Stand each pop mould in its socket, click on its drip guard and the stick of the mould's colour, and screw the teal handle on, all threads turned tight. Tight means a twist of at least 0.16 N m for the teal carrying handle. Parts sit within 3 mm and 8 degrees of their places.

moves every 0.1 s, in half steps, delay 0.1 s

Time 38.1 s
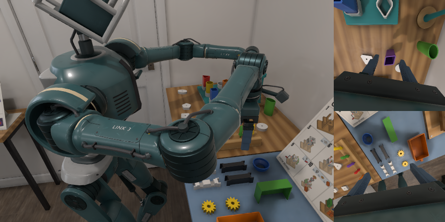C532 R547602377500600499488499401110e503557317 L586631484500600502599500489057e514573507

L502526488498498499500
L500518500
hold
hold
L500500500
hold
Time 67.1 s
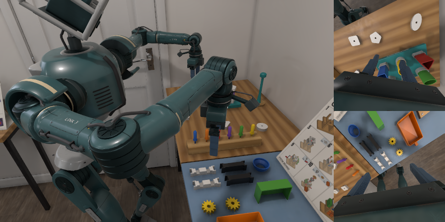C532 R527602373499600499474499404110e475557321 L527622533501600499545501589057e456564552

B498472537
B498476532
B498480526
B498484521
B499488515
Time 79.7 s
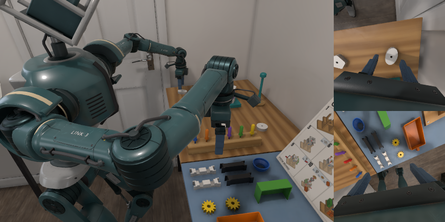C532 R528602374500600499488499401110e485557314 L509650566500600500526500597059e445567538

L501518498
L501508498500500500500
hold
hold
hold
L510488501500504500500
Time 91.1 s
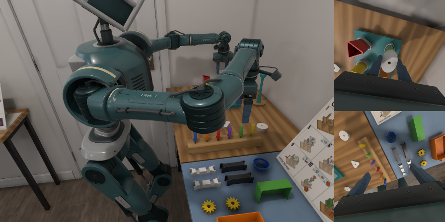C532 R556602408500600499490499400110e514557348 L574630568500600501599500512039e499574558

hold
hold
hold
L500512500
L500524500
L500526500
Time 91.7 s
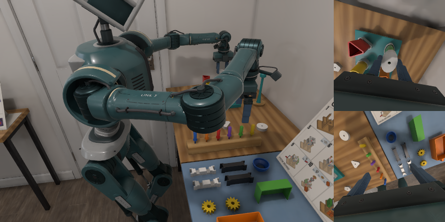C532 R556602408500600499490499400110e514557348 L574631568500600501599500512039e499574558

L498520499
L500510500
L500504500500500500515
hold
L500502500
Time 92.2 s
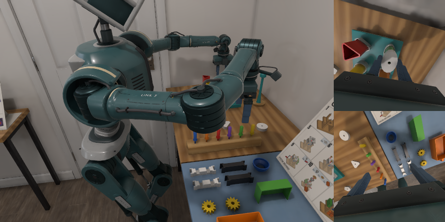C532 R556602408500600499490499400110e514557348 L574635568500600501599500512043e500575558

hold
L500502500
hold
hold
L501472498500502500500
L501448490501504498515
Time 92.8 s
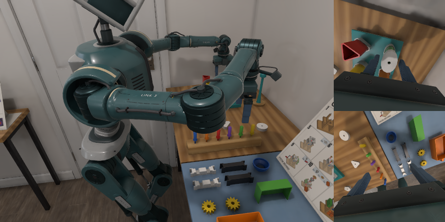C532 R556602408500600499490499400110e514557348 L574635568500600501599500512054e500575558

L510452459502516494500
L520472426503528492500
L525484411503534491500e506492496
L526488409503534491500
L526490409503534491500
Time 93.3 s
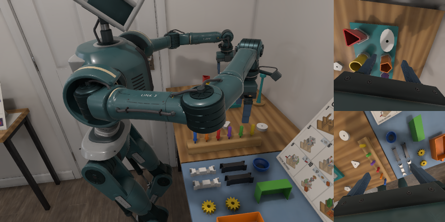C532 R556602408500600499490499400110e514557348 L578626554506600503600494493069e500572558

L524492409504534489500
L524492409506536489500
L524492409508536490500
L526496409508534490500
L525502411508534490500
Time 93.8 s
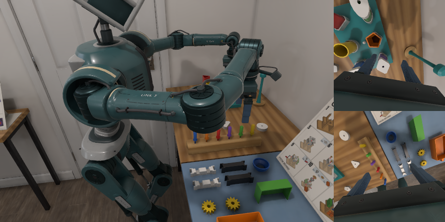C532 R556602408500600499490499400110e514557348 L585623528517598505590487460069e506573553

L525510411510534491500
L523520412510534491500
L522528414510534491500
L523534417512532491500
L523538417512532491500
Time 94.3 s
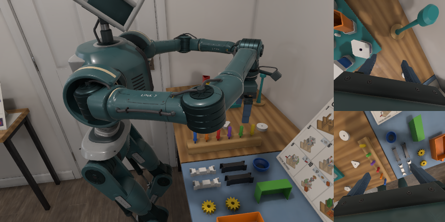C532 R556602408500600499490499400110e514557348 L592627504527596507571485431069e516575543

L521540416513534492500
L522538419514532490500
L523536417514532490500
L521536416515532493500
L521538418515530493500
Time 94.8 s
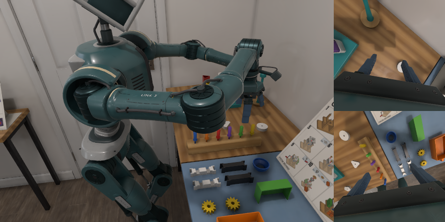C532 R556602408500600499490499400110e514557348 L599638481538592510545491411069e525580527

L518544430513526492500
L512548447511520493500
L508542471506512496500
L503530491
L500518500
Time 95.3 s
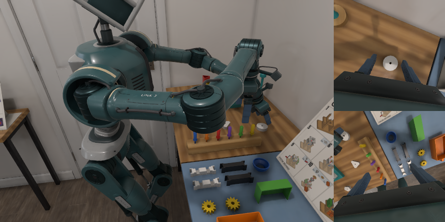C532 R556602408500600499490499400110e514557348 L604649464545589512524501403069e529585511

L500508500
L500502500
hold
hold
L494488492500504500500
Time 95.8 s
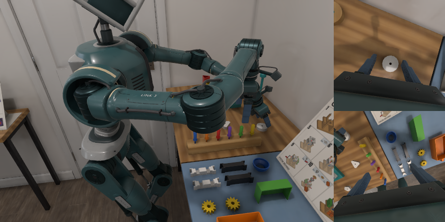C532 R556602408500600499490499400110e514557348 L604652464545589512524500403069e529587510

L491478484499506502500
L494492487
L497512497
L500516500500500500500
hold
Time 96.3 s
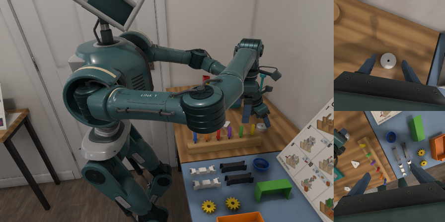C532 R556602408500600499490499400110e514557348 L603651462544589510522500402069e529586510

L500502500
hold
hold
hold
L500514500
L500528500
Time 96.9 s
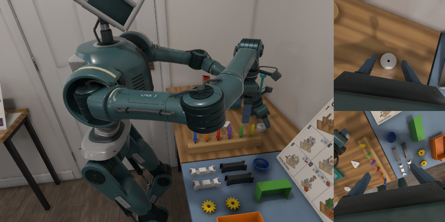C532 R556602408500600499490499400110e514557348 L603652462545589510522500402069e529586510

L500530500
L500524500501500498460
L498516499499500497460
L498508499498500499460
L500502500500500500460
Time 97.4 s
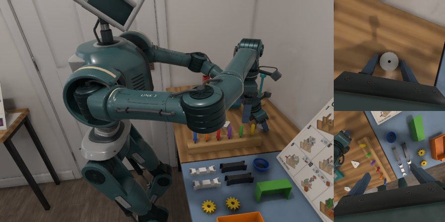C532 R556602408500600499490499400110e514557348 L603658462546588510522500402055e528590509

L500500500502500501490
L500500500500500500490
L500500500500500500490
hold
hold
hold
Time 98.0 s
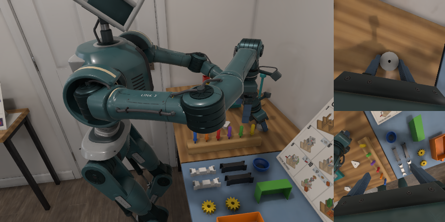C532 R556602408500600499490499400110e514557348 L603659462545589510522500402049e528590509

L498476506499498502500
L491452514499494502500
L478442539497484503500
L463446563496476505500
L456446578498470506500
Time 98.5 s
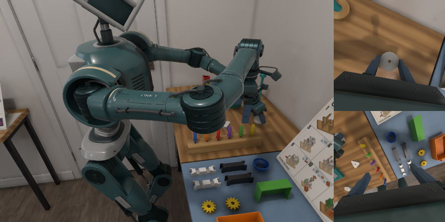C532 R556602408500600499490499400110e514557348 L599649468543589512530499405049e528586515

L452448581498468506500
L453448579498466506500
L452450581500466506500
L452452581501468504500
L452454581501468503500
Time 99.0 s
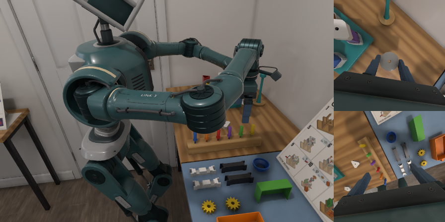C532 R556602408500600499490499400110e514557348 L585634489534591522557499418049e521578534

L450460582501466503500
L449466584501466503500
L448474588502466501500
L447482589503466499500
L446488591504466499500
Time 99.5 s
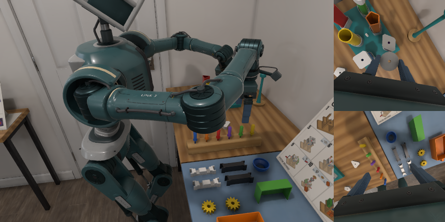C532 R556602408500600499490499400110e514557348 L571625512525591532580500440049e510573550

L445490591504468499500
L445490591504468499500
L448494588505468498500
L454508575505474498500
L465520558503480499500
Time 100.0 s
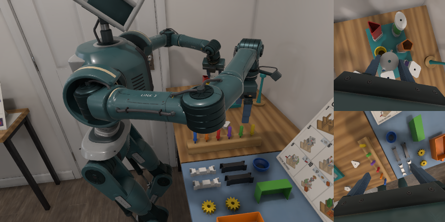C532 R556602408500600499490499400110e514557348 L555622537515589542594500466049e493571562

L480526531503488499500
L495526509
L500518500
hold
hold
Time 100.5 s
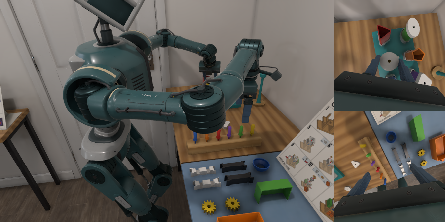C532 R556602408500600499490499400110e514557348 L552628542513589544596500473049e487571565

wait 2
L500504500
L500508500
L502512501501500498500
L500516500
L498520499
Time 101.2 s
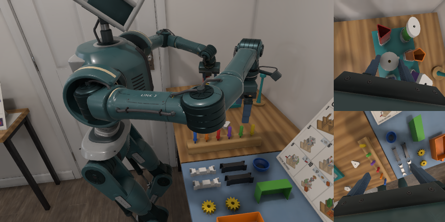C532 R556602408500600499490499400110e514557348 L552630543513589544596499473049e487571565

L500522500
L500522500
L500522500
L500524500
L498528499
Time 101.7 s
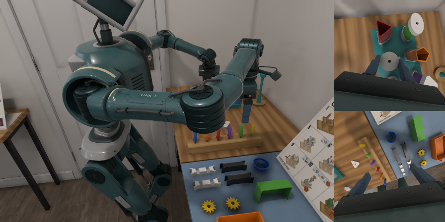C532 R555602408500600499490499400110e514557348 L552634543514588545596498473049e487572565

hold
L500524500
L500510500
L500492500
L500476500
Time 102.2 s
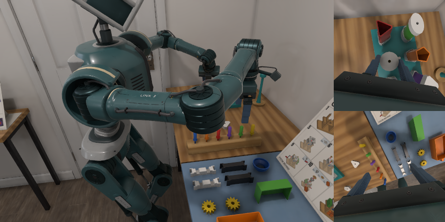C532 R556602408500600499490499400110e514557348 L552634543514588546596499473049e488573565

L500464500
L500474500
hold
hold
hold
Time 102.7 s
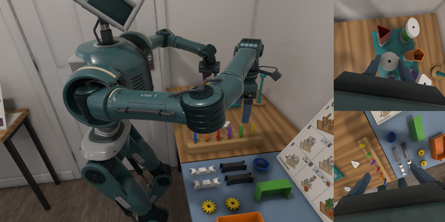C532 R556602408500600499490499400110e514557348 L552628543514589545596499473049e487571565

L500512500
L500526500
L500526500
L500518500
L500510500
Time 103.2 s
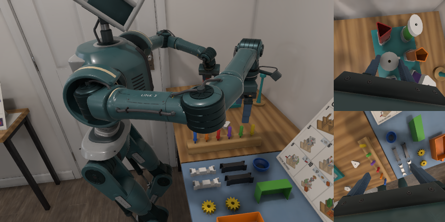C532 R556602408500600499490499400110e514557348 L552633543513589545596499473049e487572565

L500504500500500500515
L500502500
L500504500
hold
hold
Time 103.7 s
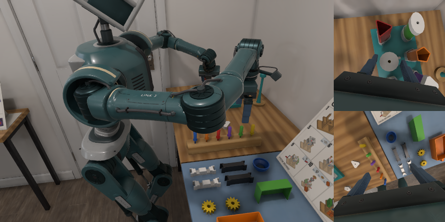C532 R556602408500600499490499400110e514557348 L552634543513588545596499473064e487573565

hold
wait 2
L498470499500498500500
L493446495498496499507
L479460486496484501500
L465486479494472500500e502488501
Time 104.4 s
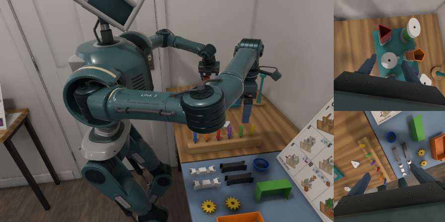C532 R556602408500600499490499400110e514557348 L550627542512589544597498476071e486571565

L460500475494466500500e505494498
L456506476493464502500
L454510473495466502500
L458508475496466501500
L458512475496466501500
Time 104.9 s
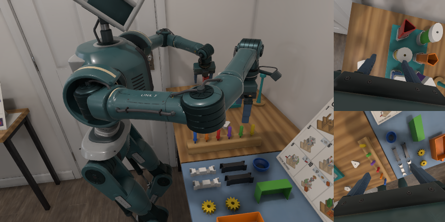C532 R556602408500600499490499400110e514557348 L539628535498591540600498508071e487571565

L459516477497466501500
L461520478499466504500
L463524478499464504500
L465528479501464503500
L465530479501466503500
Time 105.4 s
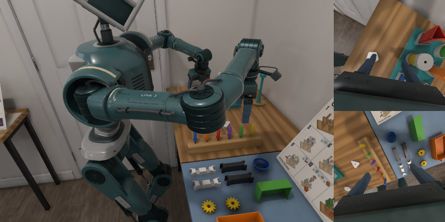C532 R556602408500600499490499400110e514557348 L528633528484592536591500541071e488573564

L465530479501466503500
L467530480503466503500
L467530480505466504500
L466530482505466504500
L470538483505470504500
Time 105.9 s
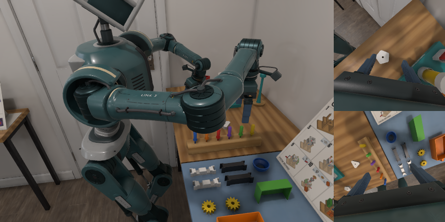C532 R556602408500600499490499400110e514557348 L519642522470590531573501569071e490576563

L476546485505476504500
L486540491
L494530498500496500500
L500520500
hold
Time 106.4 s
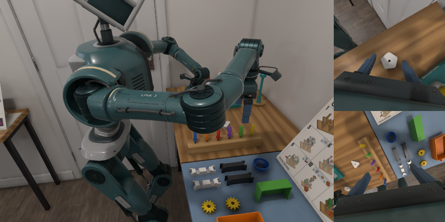C532 R556602408500600499490499400110e514557348 L514652520463589528561500579071e492581561

hold
L500500500
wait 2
L499514502500504500500
L497528503
L497530503500504500500
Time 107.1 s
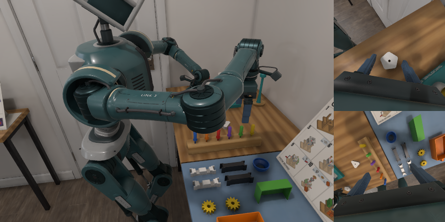C532 R556602408500600499490499400110e514557348 L514655520464589529563500578071e492581561

L499524502500502500460e508500494
L500514500500500500460e508496496
L503504499501500498460e503500499
L500502500500500500460
L500500500500500500460
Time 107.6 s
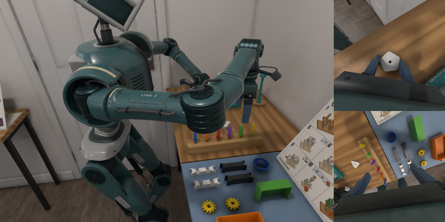C532 R556602408500600499490499400110e514557348 L514659520465589529564500577050e493582560

L500500500500500500490
L500500500500500500490
L500500500500500500490
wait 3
L504474501
L509446503
L524424511500502500500
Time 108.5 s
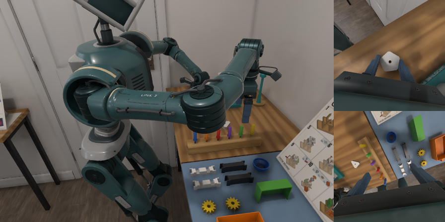C532 R556602408500600499490499400110e514557348 L515655520465589529564500577050e493582560

L541416517500506500500
L552414521502506501500
L558416523502504501500
L569428527500506500500
L580446531500506500500e529480485
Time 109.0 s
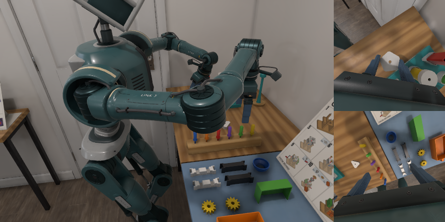C532 R556602408500600499490499400110e514557348 L528632526466589531567500574050e493575562

L590468534502506501500e543472475
L597484537502506501500e549466469
L599492537501506498500e546472467
L599494539501506498500e548486460
L600490540501508498500e548492455
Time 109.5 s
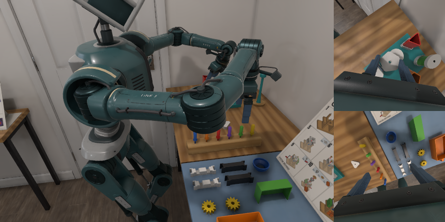C532 R556602408500600499490499400110e514557348 L553625536467589532571501571050e504568555

L597490537
L584498532501506498500
L565512525
L537524515
L513528505503502499500
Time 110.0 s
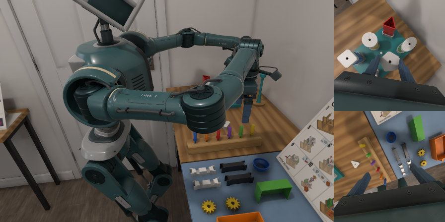C532 R556602408500600499490499400110e514557348 L575624545468589533574501568050e518567541

L502520501
hold
L500504500
hold
hold
